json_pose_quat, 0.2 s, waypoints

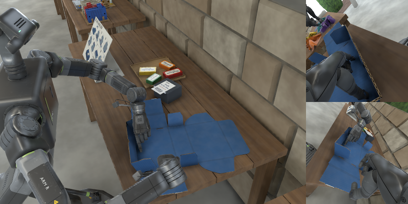R 446 -278 126, 2 14 -99, 13 98 14, 30, tips 16 16 107, 16 78 108, 6 44 74, -10 40 66, -22 39 60. L 397 37 12, 0 1 -100, 6 100 1, 72, tips 15 12 122, 15 -108 123, 6 -44 74, -10 -40 66, -21 -39 60. Base. Camera 322 -920 973, 13 78 -61, 98 -20 -6
{"right": {"position": [0.446, -0.278, 0.126], "rotation": [0.007, 0.065, 0.996, 0.068], "gripper": 0.030, "thumb": [0.016, 0.016, 0.107], "index": [0.016, 0.078, 0.108], "middle": [0.006, 0.044, 0.074], "ring": [-0.010, 0.040, 0.066], "little": [-0.022, 0.039, 0.060]}, "left": {"position": [0.397, 0.037, 0.012], "rotation": [0.002, 0.032, 0.999, 0.004], "gripper": 0.072, "thumb": [0.015, 0.012, 0.122], "index": [0.015, -0.108, 0.123], "middle": [0.006, -0.044, 0.074], "ring": [-0.010, -0.040, 0.066], "little": [-0.021, -0.039, 0.060]}, "base": [0.000, 0.000, 0.000]}

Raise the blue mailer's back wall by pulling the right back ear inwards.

{"right": {"position": [0.479, -0.260, 0.131], "rotation": [0.021, 0.055, 0.997, 0.049], "ring": [-0.010, 0.040, 0.067], "little": [-0.021, 0.039, 0.060]}, "left": {"position": [0.406, 0.033, 0.018], "rotation": [-0.003, 0.027, 1.000, 0.001], "gripper": 0.070, "thumb": [0.019, 0.008, 0.123], "index": [0.015, -0.112, 0.120]}}
